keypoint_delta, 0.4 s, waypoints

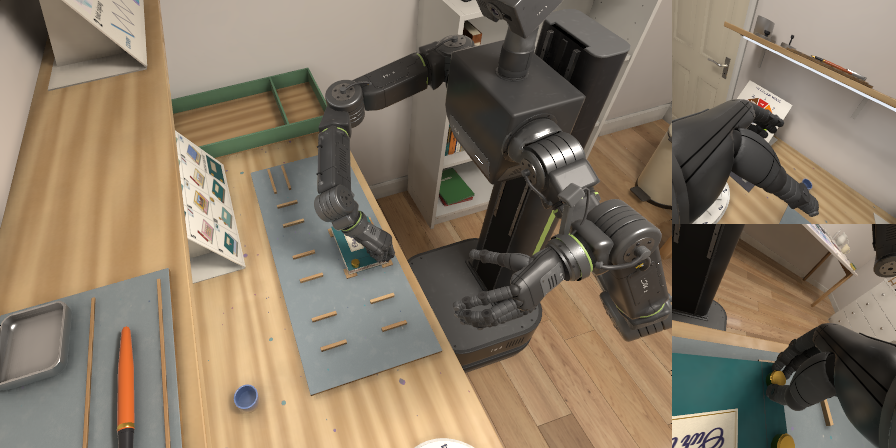R 39 903 656, 0 100 0, 96 0 -30, 14, tips 13 25 104, 20 51 105, 5 52 106, -8 34 54, -18 33 49. L 146 536 339, -85 41 32, 39 8 92, 81, tips 13 10 103, 18 -89 104, 3 -90 105, -11 -90 102, -24 -88 86. Base. Camera 946, -6 76 64, 100 7 0

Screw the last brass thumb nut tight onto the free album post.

R502499499518501508477501493t501514496i499494498m500494498r500500497l501500498 L500500500500500501500499501t500500500r500500500 B500500500
